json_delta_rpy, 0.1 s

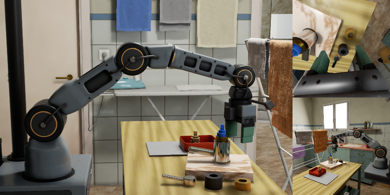R 650 12 157, 0 0 -100, 34 -94 0, 69. Base. Camera 272 -1264 493, 7 98 -16, 100 -7 0

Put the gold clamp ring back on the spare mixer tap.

{"arm": {"position": {"x": 1.6, "y": -9.4, "z": -16.2}, "rotation": {"roll": 0.1, "pitch": 0.0, "yaw": 4.1}}}
